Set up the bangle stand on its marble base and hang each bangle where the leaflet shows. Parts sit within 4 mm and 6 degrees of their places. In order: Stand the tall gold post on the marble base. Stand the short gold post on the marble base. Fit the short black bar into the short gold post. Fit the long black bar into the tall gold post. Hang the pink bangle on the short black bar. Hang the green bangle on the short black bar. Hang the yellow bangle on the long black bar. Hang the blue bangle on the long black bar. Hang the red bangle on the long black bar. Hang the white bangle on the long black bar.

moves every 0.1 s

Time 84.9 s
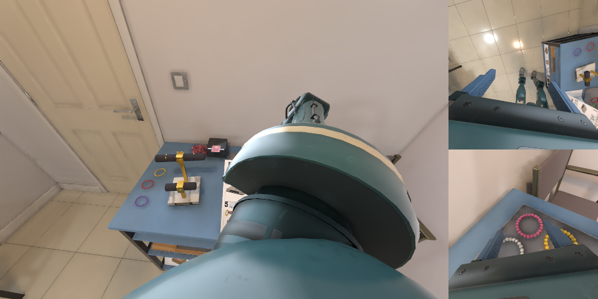C540 R587647406568559543559492419084e559547349 L365538245499600500551501586110e392516182 E441540

R520516502509510503500e488516503
R515515502506506502500e490517502
R507511503e493512501
R504506501501501500500e497508500
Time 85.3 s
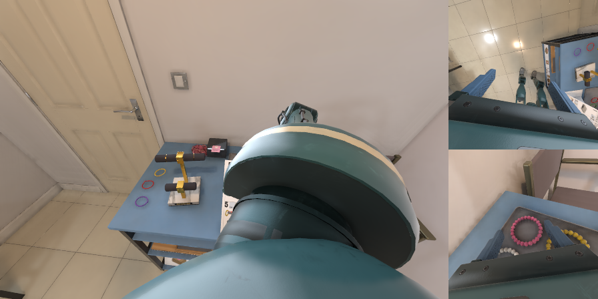C540 R593652407570558543552500415084e554554350 L365539245499600500551501586110e392516182 E441540

R501502500e500502499
hold
hold
hold
hold
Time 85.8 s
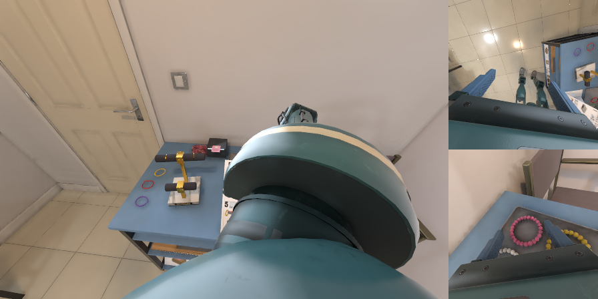C540 R593652407570558543552500415084e554554350 L365538245499600500551501586110e392516182 E441540

R505504502
R509507503
R508508503499499500500
R506508502
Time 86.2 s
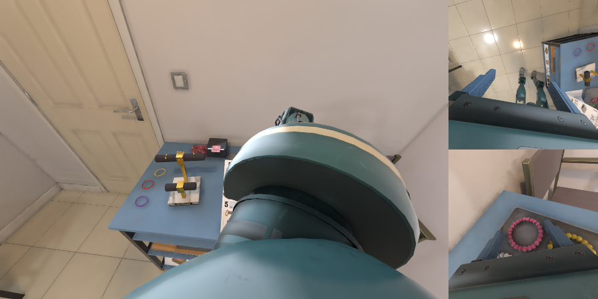C540 R596655408570558543553499415084e553557350 L365538245499600500551501586110e392516182 E441540

R504506502500500500500
R502505501
R501503501
R501501500
